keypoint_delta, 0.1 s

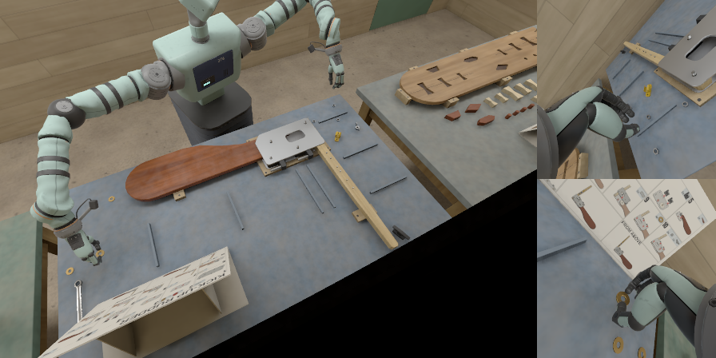R -549 780 204, 0 100 0, 42 0 -91, 10, tips 14 24 91, 15 54 91, 5 38 53. L 253 693 878, 1 100 0, -47 0 88, 12, tips 13 -27 104, 18 -52 105, 3 -51 105. Base. Camera 845, -2 85 52, 100 3 0

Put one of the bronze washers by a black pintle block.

R529475520507499493500499511t500507497i501495498m500500500 L500500500498500504503500496t500500500i500500500m500500500
